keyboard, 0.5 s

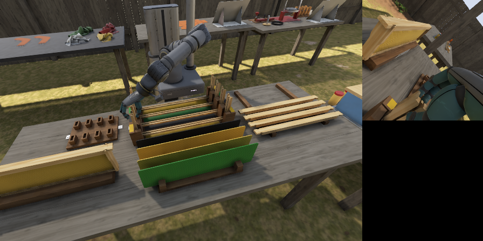R -218 453 513, -15 99 -3, -95 -15 -29, 25, tips 13 21 105, 18 58 105, 4 58 105. Base. Camera 613, -2 69 72, 100 3 0

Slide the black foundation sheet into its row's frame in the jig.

> r42 s2 i1 q6 x1
